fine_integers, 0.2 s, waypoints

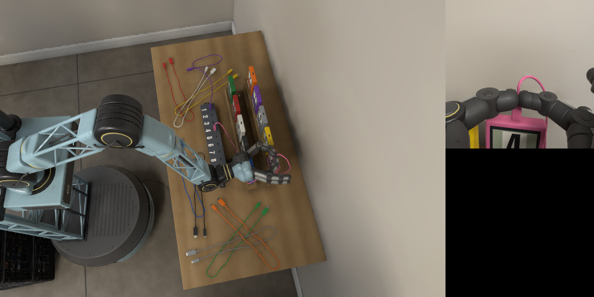R 962 18 262, 97 22 12, 22 -98 1, 0, tips 0 -13 159, 30 95 176, 0 7 161, -30 95 176. Base. Camera 737 -374 1420, 2 35 -94, 100 -6 0
96155,1789,26235,-19706,-2329,-22260,0,0,-1301,15852,3034,9530,17612,0,679,16084,-3034,9550,17607,0,0,0

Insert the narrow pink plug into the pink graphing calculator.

96232,1721,25808,-19867,-2393,-22197,0,0,-417,15330,3034,9574,17588,0,-715,15170,-3034,9593,17584,-7,0,-2
